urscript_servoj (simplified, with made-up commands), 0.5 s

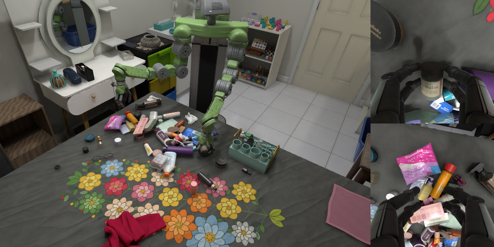R joints 50 4 85 23 122 145 -88, 391 -564 194, 0 0 -100, -94 33 0, 47, tips 19 -32 146, 18 31 146, -18 32 147, -18 -32 146. L joints -15 38 37 7 30 -98 148, 639 47 36, 1 0 -100, 22 -98 0, 40, tips 18 27 146, 18 -29 146, -18 -27 146, -18 28 146. Torso joints 419. Base. Camera 1783 34 1163, -78 -8 -62, -13 99 3
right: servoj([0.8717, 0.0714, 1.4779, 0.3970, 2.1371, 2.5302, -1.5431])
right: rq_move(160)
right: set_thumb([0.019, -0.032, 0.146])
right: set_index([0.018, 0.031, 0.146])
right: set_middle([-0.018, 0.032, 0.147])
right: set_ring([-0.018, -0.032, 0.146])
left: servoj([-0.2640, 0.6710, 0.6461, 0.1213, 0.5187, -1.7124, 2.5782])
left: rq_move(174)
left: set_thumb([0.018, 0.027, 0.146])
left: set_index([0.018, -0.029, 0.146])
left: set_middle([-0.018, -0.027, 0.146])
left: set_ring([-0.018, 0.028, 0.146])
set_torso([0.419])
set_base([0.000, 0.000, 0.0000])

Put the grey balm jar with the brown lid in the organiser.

right: servoj([0.8714, 0.0708, 1.4789, 0.3973, 2.1367, 2.5306, -1.5431])
left: servoj([-0.1251, 0.5019, 0.9032, 0.2597, 0.9311, -2.1377, 2.5503])
left: rq_move(204)
left: set_thumb([0.018, 0.006, 0.139])
left: set_index([0.018, 0.002, 0.135])
left: set_middle([-0.018, 0.002, 0.135])
left: set_ring([-0.018, -0.001, 0.135])
